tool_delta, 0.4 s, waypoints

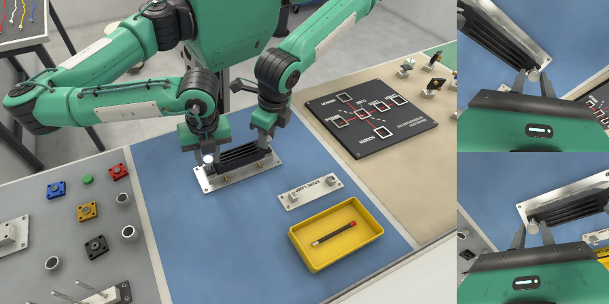R -58 520 386, 0 100 0, 97 -1 25, 32. L 94 520 452, 0 100 1, 58 -1 81, 32. Base. Camera 606, -1 79 62, 100 1 0

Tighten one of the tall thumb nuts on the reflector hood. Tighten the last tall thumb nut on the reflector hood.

R500500501501500417500 L500500500500500417500 B500500500
